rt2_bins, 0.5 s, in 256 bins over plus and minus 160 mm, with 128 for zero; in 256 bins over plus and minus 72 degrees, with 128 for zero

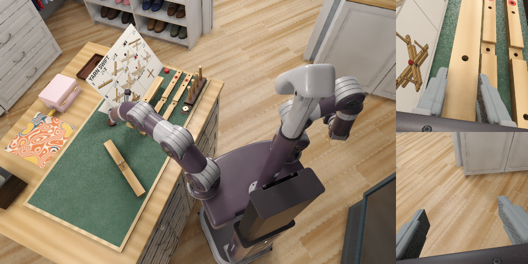R 155 -510 153, 63 -60 -50, -66 -75 7, 94. L 601 301 88, 54 -54 -65, -71 -70 -1, 40. Base. Camera -297 321 1214, 48 -17 -86, -38 -92 -3

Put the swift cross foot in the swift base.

0 128 128 128 128 128 128 0 101 151 139 128 128 121 176 128 128 128
